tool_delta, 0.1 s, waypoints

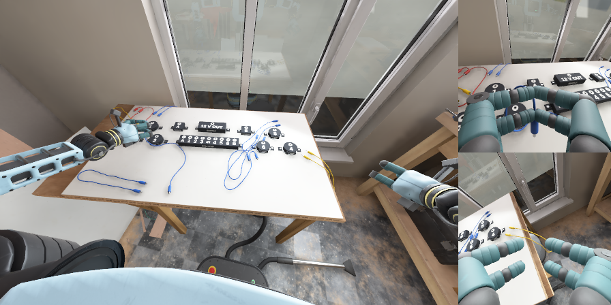R 471 401 242, 16 62 76, 85 30 -43, 25, tips 19 -21 109, 19 21 109, -19 21 109, -19 -21 109. L -344 423 501, 36 34 87, 93 -10 -34, 0, tips 19 3 108, 19 -6 106, -19 -6 108, -19 6 108. Base. Head 12 50. Camera 590, 0 77 64, 100 0 0

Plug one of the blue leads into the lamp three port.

R500501500500500501499t500500500i500500499m500501500r500499500 L518465530500527509500t500489489i500517486m500517484r500483483
